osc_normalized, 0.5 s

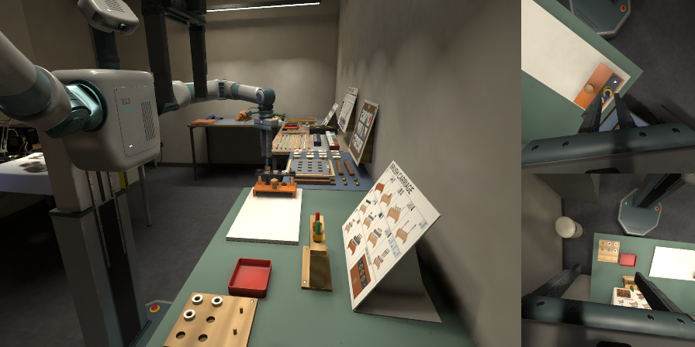R 463 -346 512, 0 0 -100, 0 100 0, 128. L 450 458 204, 0 0 -100, -74 68 0, 29. Base. Camera 698 -831 528, -20 93 -30, 98 20 -3

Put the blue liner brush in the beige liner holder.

[0.000, 0.000, 0.000, 0.000, 0.000, 0.000, -1.00, 0.010, -0.005, -0.220, 0.000, 0.000, 0.000, 0.55, 0.000, 0.000, 0.000]
